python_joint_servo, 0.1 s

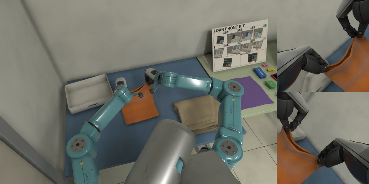R joints 102 57 -81 108 44 -65 62, 649 -276 995, 35 -2 -94, 94 -4 35, 0, tips 15 36 125, 21 53 126, 5 49 126. L joints 104 -5 -84 64 40 -62 62, 679 -124 990, 33 -10 -94, -90 28 -35, 0, tips 15 -39 125, 21 -49 125, 4 -50 126. Torso joints 204. Base. Camera -5 146 1781, 59 -32 -75, -53 -85 -6
right.servo_j([1.779, 0.998, -1.415, 1.886, 0.761, -1.138, 1.074])
right.gripper.move(0.000)
right.move_thumb(0.015, 0.036, 0.125)
right.move_index(0.021, 0.053, 0.126)
right.move_middle(0.005, 0.049, 0.126)
left.servo_j([1.814, -0.080, -1.466, 1.123, 0.696, -1.087, 1.083])
left.gripper.move(0.000)
left.move_thumb(0.015, -0.039, 0.125)
left.move_index(0.021, -0.049, 0.125)
left.move_middle(0.004, -0.050, 0.126)
torso.move(0.204)
base.move(0.000, 0.000, 0.000)

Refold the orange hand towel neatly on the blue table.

right.servo_j([1.754, 0.973, -1.423, 1.822, 0.741, -1.092, 1.062])
right.move_thumb(0.017, 0.056, 0.118)
right.move_index(0.020, 0.039, 0.121)
right.move_middle(0.005, 0.042, 0.122)
left.servo_j([1.797, -0.121, -1.476, 1.010, 0.706, -1.022, 1.042])
left.move_thumb(0.018, -0.062, 0.116)
left.move_index(0.019, -0.034, 0.119)
left.move_middle(0.005, -0.041, 0.121)
